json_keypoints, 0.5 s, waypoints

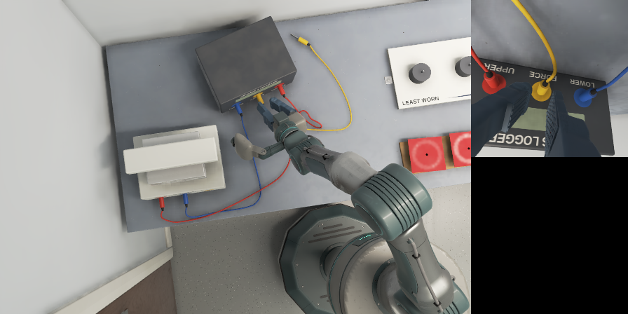R 608 261 971, 72 27 -64, -24 96 14, 22. Base. Camera 336 393 2311, 11 -2 -99, -21 -98 -1
{"arm": {"points": [521.5, 228.4, 1047.0, 613.3, 240.7, 967.7, 603.0, 281.5, 973.5]}, "base": [0.0, 0.0, 0.000]}

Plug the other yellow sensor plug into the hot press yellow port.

{"arm": {"points": [545.8, 144.2, 1119.1, 642.4, 178.0, 1052.9, 623.8, 215.8, 1058.8]}}
